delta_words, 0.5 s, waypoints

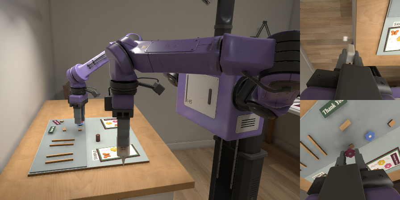R -309 358 986, -1 100 0, 10 0 100, 29. L -59 244 542, 0 100 0, -6 0 100, 23. Base. Camera 1268, 1 25 97, 100 -4 0

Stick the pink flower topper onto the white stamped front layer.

R right 150 down 1 near 141 cw 2 close 3 L right 0 close 23 B500500500
